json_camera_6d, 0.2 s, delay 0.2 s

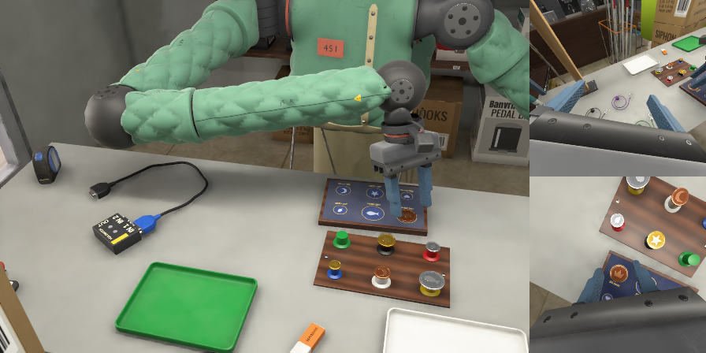R 257 49 917, 18 93 31, -92 28 -29, 52. L 579 -91 755, -51 78 -35, -63 -7 77, 110. Camera 642, -6 -81 -59
{"right": {"position": [0.257, 0.049, 0.917], "rotation": [0.358, 0.226, -0.906, -0.915, 0.276, -0.293], "gripper": 0.052}, "left": {"position": [0.579, -0.091, 0.755], "rotation": [-0.581, -0.619, -0.528, -0.632, -0.065, 0.772], "gripper": 0.110}}

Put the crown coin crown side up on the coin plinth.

{"right": {"position": [0.258, 0.051, 0.920], "rotation": [0.358, 0.226, -0.906, -0.915, 0.276, -0.293], "gripper": 0.048}, "left": {"position": [0.579, -0.091, 0.755], "rotation": [-0.582, -0.620, -0.527, -0.631, -0.064, 0.773], "gripper": 0.110}}
